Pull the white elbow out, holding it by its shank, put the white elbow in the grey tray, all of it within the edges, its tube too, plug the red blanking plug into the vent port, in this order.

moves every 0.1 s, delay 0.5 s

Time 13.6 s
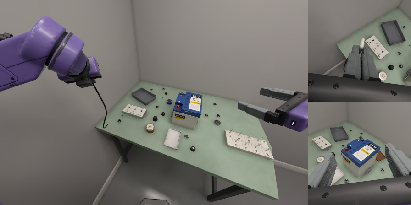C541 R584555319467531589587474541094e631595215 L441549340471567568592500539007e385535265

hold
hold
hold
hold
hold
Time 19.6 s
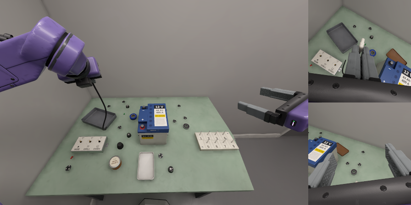C541 R584555319467531589587474541094e631595215 L441549340471567568592500539007e385535265

hold
hold
hold
hold
hold
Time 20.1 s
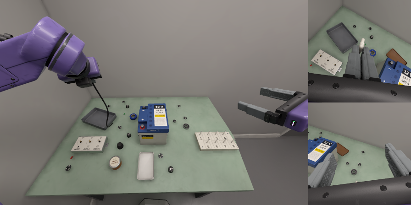C541 R584555319467531589587474541094e631595215 L441549340471567568592500539007e385535265

hold
hold
hold
hold
hold
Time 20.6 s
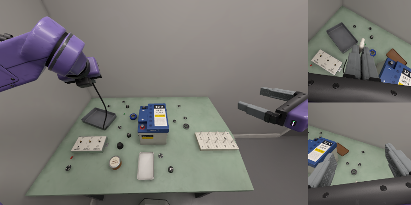C541 R584555319467531589587474541094e631595215 L441549340471567568592500539007e385535265

hold
hold
hold
hold
hold
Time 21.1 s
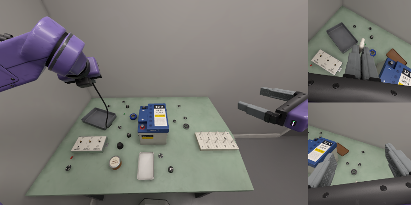C541 R584555319467531589587474541094e631595215 L441549340471567568592500539007e385535265

hold
hold
hold
L492501505501499500500
L482503511501498501500
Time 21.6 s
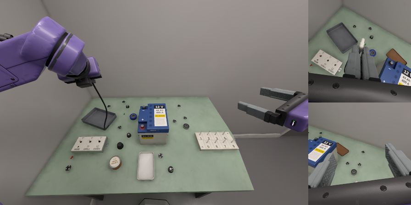C541 R584555319467531589587474541094e631595215 L441549340471567568592500539007e385535265

L465506522502495501500
L450509531503494502500
L439511538504492502500
L435512541504492502500
L434511541504491503500
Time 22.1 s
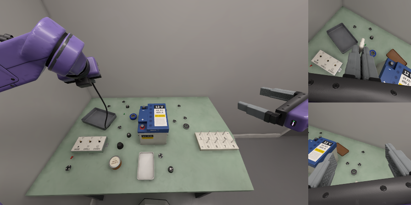C541 R584555319467531589587474541094e630595215 L439550341470566569592500540007e385535265

L435512541504491503500
L437514539505491503500
L442520536505492503500
L458532526504494502500
L476545515
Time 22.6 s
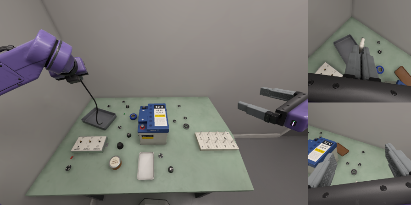C541 R584555319467531589587474541094e631595215 L417554356462563568587500549007e380543264

L496553508
L508555505
L517554508
L521553511499500500500
L525551516498501499500
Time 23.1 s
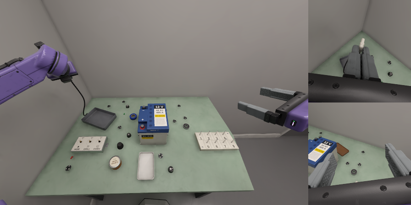C541 R584555319467531589587474541094e631595215 L393564371452558566581500559007e377551266

L526549520497501498500
L523548523497501497500
L516549525496500497500
L505550527496500496500
L495550527496500496500
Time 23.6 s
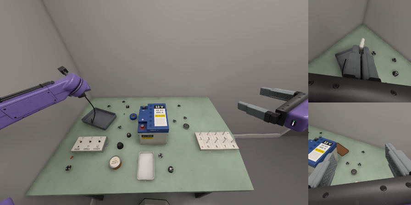C541 R584555319467531589587474541094e631595216 L397588375451558566580500560007e376556269

L485549526496501496500
L478548523496501497500
L472546520496501497500
L469546517497500497500
L467545513497500497500
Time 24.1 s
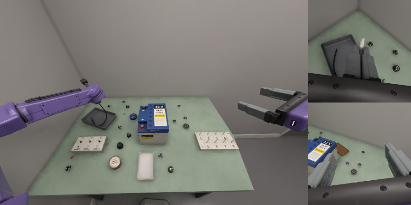C541 R584555319467531589587474541094e630595215 L404607385453563562580501560007e383557282

L465546510497500497500
L466547504496500496500
L468548499495500496500
L472547494494500495500
L476544492494500495500
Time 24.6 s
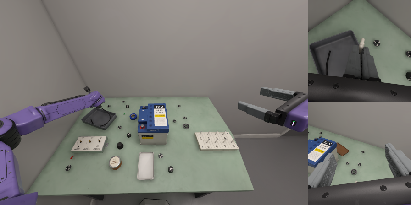C541 R584555319467531589587474541094e631595215 L394631395457569558581500559007e388566289

L482535493
L488524495497501498517
L494512497
hold
hold
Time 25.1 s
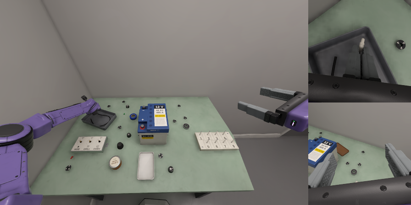C541 R584555319467531589587474541094e631595215 L381651397461575553580500559007e389575292

L500498499
L500490499
L501479498500500500504
L504459496
L507443491500500500503
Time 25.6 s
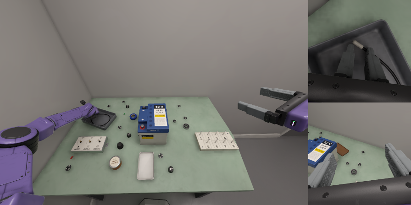C541 R584555319467531589587474541094e631595215 L376661394464579550581500559024e390580292

L515434481502499501500e477475471
L524436470504499503504
L533444460506500505500
L537449455507500506503
L540454452508500506500
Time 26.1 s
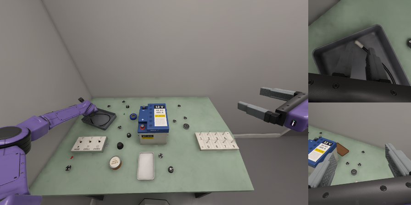C541 R584555319467531589587474541094e631595215 L377652393464579550581500559031e387577290

L541454451508499506503
L541455451508499506500
L540455452508499506503
L536460456507500506500
L531466462505500505500
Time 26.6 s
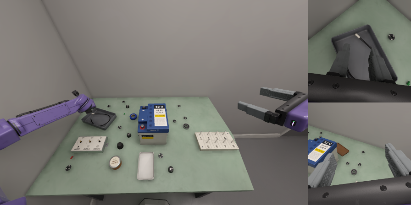C541 R584555319467531589587474541094e631595215 L389626378459572556581500559038e377568276

L522475472504499504500
L515483482
L508492491
L503497497500500501500
hold
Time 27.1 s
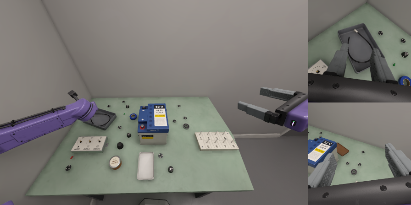C541 R584555319467531589587474541094e631595216 L406606357454561565581499558044e371567264

hold
hold
B499500500
B491500500
B476500500
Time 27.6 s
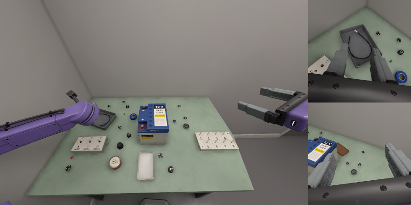C541 R584555319467531589587474541094e631595215 L411601351452557566581500559044e371565263

B460500501
B449500503
B444500503
B447500502
B456500502
B472500501
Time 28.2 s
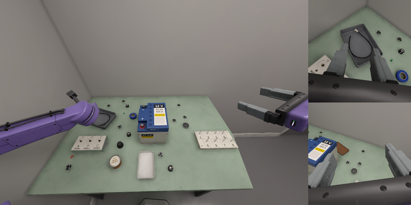C541 R584556319467532589587475541094e630595213 L411601350451558566581501559044e371564261

hold
hold
hold
hold
hold
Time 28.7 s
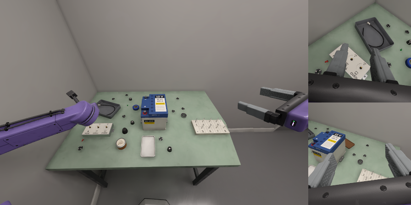C541 R584555319467531589587474541094e631595215 L411600351452557566581500559044e372565263

hold
hold
hold
hold
hold
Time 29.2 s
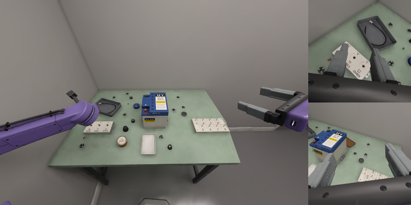C541 R584556319467531589587474541094e631595214 L411601351452558566581500559044e372565262

hold
hold
L496507498500498500500
L491517496500495500497
L482533492500489500500
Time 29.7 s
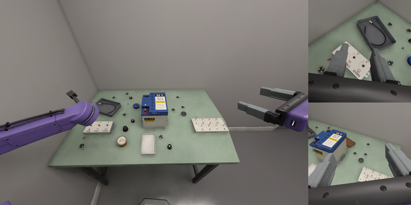C541 R584555319467531589587474541094e631595215 L411601351452557566581500559044e372565263

L474546488500484500500
L468557485500481500500
L466562484500479500497
L466563484500479500500
L467562484500479500500
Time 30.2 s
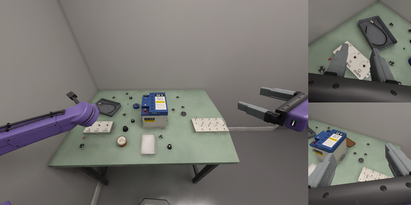C541 R584555319467531589587474541094e630595215 L410603350450557565579500561041e371565263

L470557486500483500500
L474551490500486500495
L480544496
L485538501
L489529503
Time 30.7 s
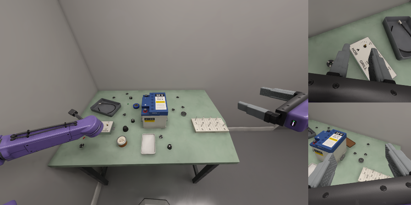C541 R584555319467531589587474541094e631595215 L397627345434557549559500580038e372569267

L493520503500500499500
L496511501
hold
hold
hold
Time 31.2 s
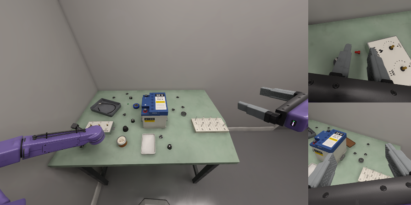C541 R584555319467531589587474541094e631595215 L386649341426557536543500590033e375573273

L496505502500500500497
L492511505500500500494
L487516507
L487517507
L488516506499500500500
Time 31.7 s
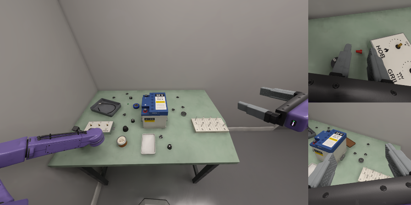C541 R584555319467531589587474541094e631595215 L384655342426557535543500590033e375574274

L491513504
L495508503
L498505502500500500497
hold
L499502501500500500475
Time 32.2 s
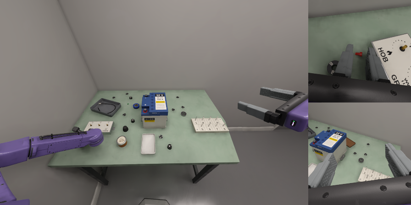C541 R584555319467531589587474541094e631595215 L380659344426557535543500590027e376576276

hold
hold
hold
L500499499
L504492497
